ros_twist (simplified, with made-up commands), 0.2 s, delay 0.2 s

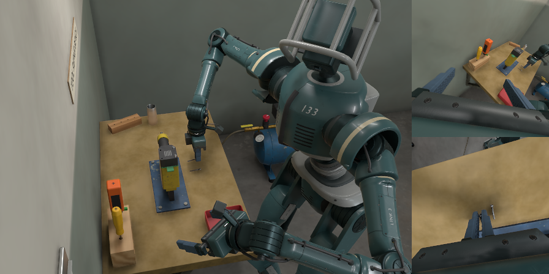R 258 -373 43, 0 0 -100, 26 97 0, 7. L 517 188 337, 35 -80 -50, -92 -40 1, 110. Base. Camera 808 826 1147, -35 -71 -61, -89 45 -1

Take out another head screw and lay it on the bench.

right_twist: {linear: {x: 0.001, y: -0.001, z: -0.034}, angular: {x: 0.00, y: 0.00, z: 0.00}}
right_gripper: {position: 0.000}
left_twist: {linear: {x: 0.000, y: 0.000, z: 0.000}, angular: {x: 0.00, y: 0.00, z: 0.00}}
left_gripper: {position: 0.110}
cmd_vel: {linear: {x: 0.000, y: 0.000}, angular: {z: 0.00}}
